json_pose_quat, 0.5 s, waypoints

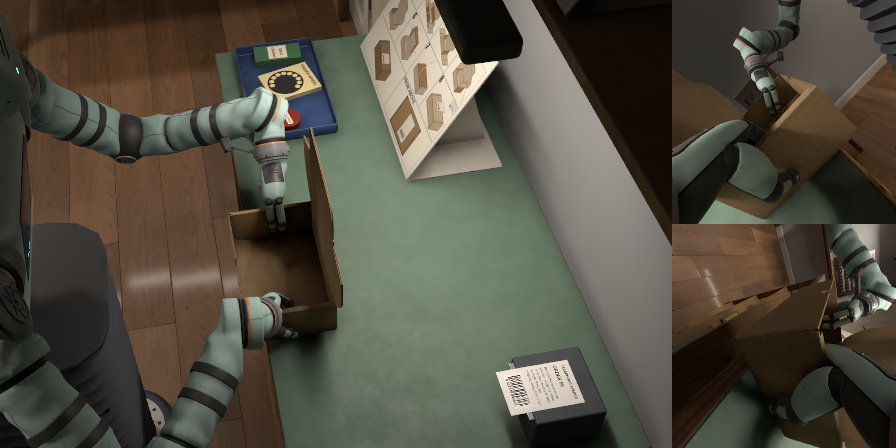R 483 -112 815, 49 -4 -87, 6 100 -2, 3, tips 10 29 104, 17 45 103, 1 46 103. L 490 113 827, 1 -24 -97, -2 97 -24, 4, tips 13 -33 102, 18 -49 104, 3 -50 104. Base. Camera 399 -1007 2095, 12 65 -75, 98 -19 -1
{"right": {"position": [0.483, -0.112, 0.815], "rotation": [0.253, 0.026, 0.967, -0.015], "gripper": 0.003, "thumb": [0.010, 0.029, 0.104], "index": [0.017, 0.045, 0.103], "middle": [0.001, 0.046, 0.103]}, "left": {"position": [0.490, 0.113, 0.827], "rotation": [0.004, -0.009, 0.993, -0.119], "gripper": 0.004, "thumb": [0.013, -0.033, 0.102], "index": [0.018, -0.049, 0.104], "middle": [0.003, -0.050, 0.104]}, "base": [0.000, 0.000, 0.000]}

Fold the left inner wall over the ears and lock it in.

{"right": {"position": [0.484, -0.112, 0.812], "rotation": [0.254, 0.026, 0.967, -0.015], "gripper": 0.000, "thumb": [0.014, 0.057, 0.091], "index": [0.017, 0.030, 0.096], "middle": [0.004, 0.035, 0.096]}, "left": {"position": [0.488, 0.110, 0.821], "rotation": [0.111, -0.013, 0.991, -0.080], "gripper": 0.000, "thumb": [0.015, -0.043, 0.098], "index": [0.017, -0.042, 0.101], "middle": [0.003, -0.049, 0.103]}}
